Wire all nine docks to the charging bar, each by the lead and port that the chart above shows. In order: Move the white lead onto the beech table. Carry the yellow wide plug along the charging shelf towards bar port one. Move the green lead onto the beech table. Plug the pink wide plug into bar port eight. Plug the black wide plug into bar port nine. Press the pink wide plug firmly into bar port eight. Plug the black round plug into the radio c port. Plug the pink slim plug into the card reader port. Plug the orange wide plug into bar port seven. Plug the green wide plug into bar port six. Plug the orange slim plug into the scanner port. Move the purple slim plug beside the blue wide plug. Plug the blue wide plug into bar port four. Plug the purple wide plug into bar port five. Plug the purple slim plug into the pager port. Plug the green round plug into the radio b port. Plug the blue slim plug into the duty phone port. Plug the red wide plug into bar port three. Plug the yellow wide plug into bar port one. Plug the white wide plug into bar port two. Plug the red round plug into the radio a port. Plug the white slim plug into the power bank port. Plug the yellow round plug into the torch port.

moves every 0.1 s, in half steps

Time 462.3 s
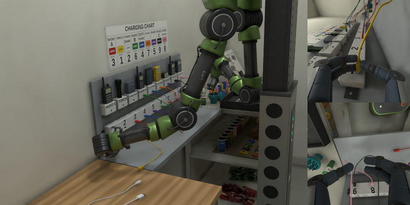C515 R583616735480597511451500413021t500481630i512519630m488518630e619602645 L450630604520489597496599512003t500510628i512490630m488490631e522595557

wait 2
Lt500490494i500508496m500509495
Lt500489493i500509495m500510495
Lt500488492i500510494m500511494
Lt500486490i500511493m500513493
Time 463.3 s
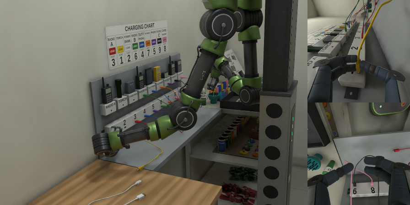C515 R583616735480597511451500413021t500481630i512519630m488518630e619602645 L450630604520490597496599511002t500509627i512490630m488490630e522595557

L495498503505500497500
L493498504500500500500
hold
hold
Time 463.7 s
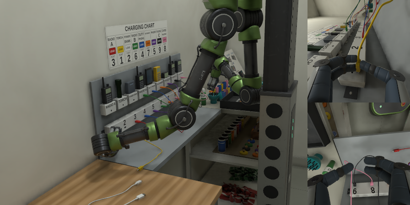C515 R583616735480597511451500413021t500481630i512519630m488518630e619602645 L449630604520489597496599512002t500509627i512490630m488490630e521595557

hold
L495500503507500496500
L493500504513500493500
L491498504509500496500
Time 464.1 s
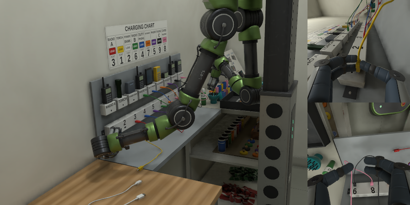C515 R583615735480597511451500413021t500481630i512519630m488518630e619602645 L449630605520484597498599516002t500509627i512490630m488490630e520594557

L491498506500500500500
L489498506498498500500
L487498507502498500500
hold
